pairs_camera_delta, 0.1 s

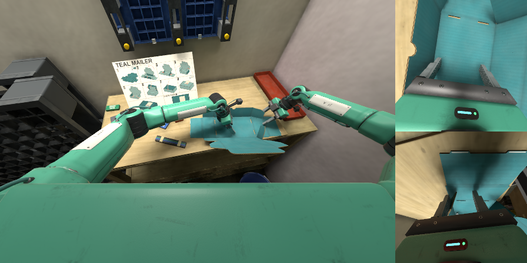R 384 -78 782, -50 47 73, 17 88 -45, 55. L 199 -41 771, 52 46 72, 1 84 -54, 95. Base. Head 0 57. Camera 657, 0 -54 -84

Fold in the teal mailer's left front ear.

R: position x=-25 y=+16 z=-16 rotation rx=-0.5 ry=-0.1 rz=+0.0 grip=-10 | L: position x=+0 y=+5 z=+10 rotation rx=+0.0 ry=-0.5 rz=+0.4 | base forward=+0 left=+0 turn_left=+0.0
